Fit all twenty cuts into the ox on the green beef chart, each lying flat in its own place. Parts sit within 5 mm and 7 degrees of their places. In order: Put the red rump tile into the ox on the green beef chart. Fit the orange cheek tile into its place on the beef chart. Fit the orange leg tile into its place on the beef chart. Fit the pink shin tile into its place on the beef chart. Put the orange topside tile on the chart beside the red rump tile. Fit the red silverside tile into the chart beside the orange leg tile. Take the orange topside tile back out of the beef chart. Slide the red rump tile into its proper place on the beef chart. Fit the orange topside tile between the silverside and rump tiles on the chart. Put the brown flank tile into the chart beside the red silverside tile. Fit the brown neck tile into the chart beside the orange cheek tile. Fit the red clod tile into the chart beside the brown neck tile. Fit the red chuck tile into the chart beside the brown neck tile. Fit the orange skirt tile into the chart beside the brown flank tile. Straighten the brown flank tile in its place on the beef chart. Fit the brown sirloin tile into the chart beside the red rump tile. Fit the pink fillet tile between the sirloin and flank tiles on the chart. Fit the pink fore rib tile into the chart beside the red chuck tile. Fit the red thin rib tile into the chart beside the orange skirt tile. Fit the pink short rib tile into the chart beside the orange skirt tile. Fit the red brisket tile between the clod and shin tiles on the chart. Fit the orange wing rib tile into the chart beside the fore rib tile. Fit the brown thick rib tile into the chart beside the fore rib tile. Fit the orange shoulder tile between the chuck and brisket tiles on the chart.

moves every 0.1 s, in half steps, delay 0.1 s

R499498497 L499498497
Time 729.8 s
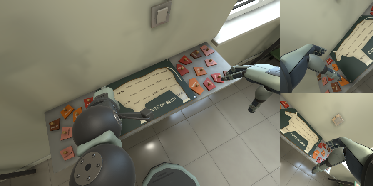C566 R558582286500600499462501592081t513490603i518589604m503590605r489590602e624542232 L474595283500600500537500407081t513510603i518411604m503411605r489410602e472531191

Lm500501500
Li498500500m500516499r500509501
Li496500500m500537488r500536496
Li496500500m501548468r502554473
Li497500500m502538463r502546457
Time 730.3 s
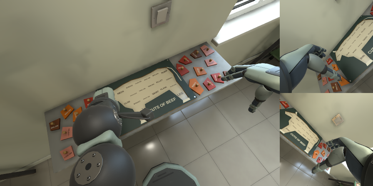C566 R558582286500600499462501592081t513490603i518589604m503590605r489590602e624542232 L474595283500600499537500407069t513510603i515411604m504445594r489443598e472531191

Lm502518471r503524461
hold
Lm500502494r500501493
Lm500500496r500500496
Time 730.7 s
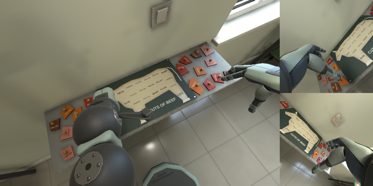C566 R558582286500600499462501592081t513490603i518589604m503590605r489590602e624542232 L474595283500600499537500407061t513511603i513411604m505464566r492467560e472531191

Rm500499500 Lr500499496
Ri498500500m500484499r500491501 Lr500499497
Ri496500500m500463488r500464495
Ri496500500m501452468r502446473
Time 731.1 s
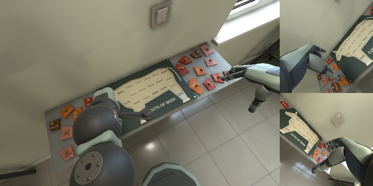C566 R558582286500600499462501592079t513490603i516589604m503574604r489579603e624542232 L474595283500600499537500407061t513511603i513411604m505463563r492466556e472531191

Ri497500500m502462462r502454456
Rm502482471r502477459
Rm501495487
Rm500498494
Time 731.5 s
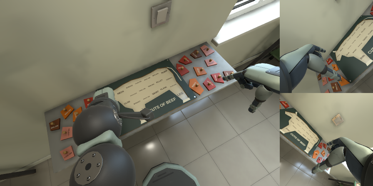C566 R558582286500600499462501592061t513489603i513589604m505537567r491533559e624542232 L474595283500600499537500407061t513511603i513411604m505463563r492466556e472531191

Rm500500496r500500497
R502508496500506500500t500503501i500497501 L491506491500506500500t500496501i500503501
R505522498500516500500t500507501i499493501 L480516483500516500500t500493501i499507501
R509548500500528500500t500510501i499490501 L460534472500528500500t500490501i500510501
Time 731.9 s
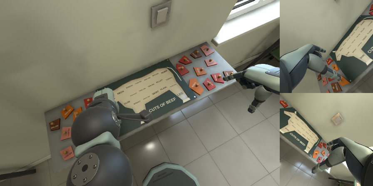C566 R559584286500600499467501594057t513492604i513586605m505537563r491533556e624542233 L473597282500600499532499405056t513507604i513414605m505463563r492466556e470531189

R512574502501538498500t500511500i500489500e490500511 L441552462501538498500t500489500i500511500
R518600505501544498500t500511500i500490500e485500515 L426572452501544498500t500489500i500510500
R521618507503546499500t500511500i500490500e475500521 L416586444500546500500t500489500i500510500
R528628508502546501500t500511500i500489500e464502531 L414592441500546500500t500489500i500511500
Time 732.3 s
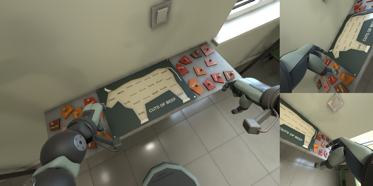C566 R562600287500600500492501600039t513504604i513574605m505537563r491533556e622542235 L461608274500600500507500400039t513496604i513426605m505463563r492466556e456534184

R529630509500546500500t500512500i500489500e450506544 L415594442500548500500t500488500i500511500
R528622508500548500500t500510500i500488500e433504546 L415588442500548500500t500489500i500512500
R528608508502548501500t500509500i500495500e424506546 L415578442500548500500t500491500i500505500
R526580507502546501500t500501500i500495500e421500533 L418556445502546501500t500499500i500504500
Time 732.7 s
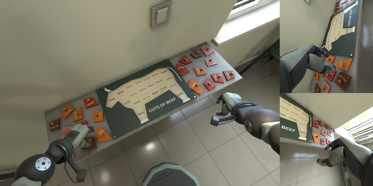C566 R568629289501600499530500596018t513517605i513560605m505537563r491533556e608543244 L440629261500600500469500405018t513482605i513440605m505463563r492466556e434548174

R524554506502546501500t500502500e430502526 L429538451502546501500t500498500i500502500
R519528503502540501500t500503499i500495499e446504517 L446520460500540500500t500497499i500506499m500500499
R515510501500530500500t501518495i502483495m500500498r500501498e464500508 L463506471500530500500t501482495i502518495m500500497r500500498
R511500501500516500500t500502500i500499500m500499500r500501500e478496502 L482498483499516502500t500498500i500501500m499500500r500499500
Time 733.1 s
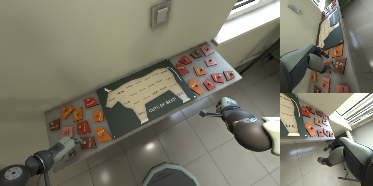C566 R571637290501600500555500584010t513522604i513554604m505537562r491533555e597543248 L428635253501600500444501417010t513477604i513446604m505463562r492466555e428554172

R507498499500506500500t500507499i501494499m500500499r500500499e488498501 L495496493499506502500t501490498i501508498m500500499r500500499
Rt499493502i499509502m500500501r500500501 Lt499508502i498491502m500500502r500500501
Ri499506501
L503500499500500500500i499492502m500500501
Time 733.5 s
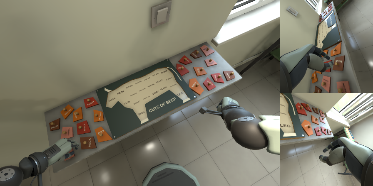C566 R572637290501600500557500582009t512524604i513555605m505537562r491534555e596542248 L427634252500600500442500419008t513476604i513446604m505463562r492466555e428554172

hold
hold
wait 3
B501500500
B506497501
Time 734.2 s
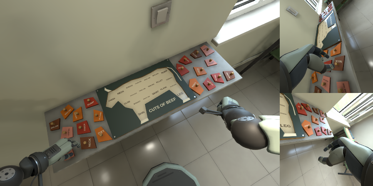C566 R572637290501600500557500582013t512521604i513557605m505537562r491534555e596542248 L427635252500600500442500419014t512479604i513442605m505463562r492466555e428554172

B516491503
B528485506
B538480508
B545477509
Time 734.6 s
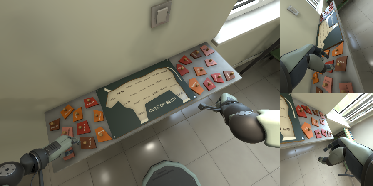C566 R571636296501600500556499583013t512521604i513557605m505537562r491534555e596542255 L426634257500600501442501418014t512479604i513442605m505463562r492466555e429555178

B549475509
R502498496 B551474509
B550474510
L503496495 B546476509
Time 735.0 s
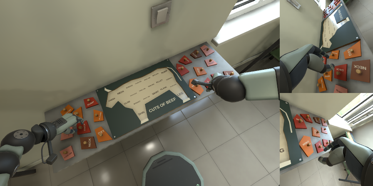C566 R570637324501600499554500584013t512521604i513557605m505537562r491534555e595542285 L426635280500600500445500417014t512479604i513442605m505463562r492466555e431554202

B540479508
B531484506
B521489504
B510495502
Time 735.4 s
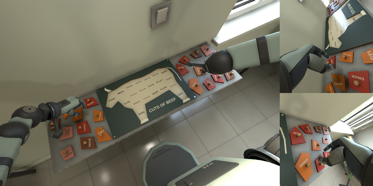C566 R568638342501600499552500585013t512521604i513557605m505537562r491534555e595542301 L425635296500600500447500415014t512479604i513442605m505463562r492466555e431554215

hold
hold
hold
hold
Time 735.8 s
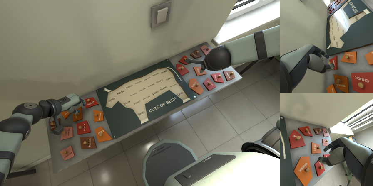C566 R568637342501600500552500585013t512521604i513557605m505537562r491534555e594542302 L425634295500600500447500415014t512479604i513442605m505463562r492466555e431554215

hold
hold
hold
hold
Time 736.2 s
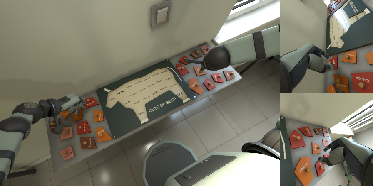C566 R567637343501600499552500585013t512521604i513557605m505537562r491534555e594542302 L425635297500600500447500415014t512479604i513442605m505463562r492466555e431554216

hold
hold
R501534489500512500500 L499506511
R501568476500524500500 L497514523500502500500
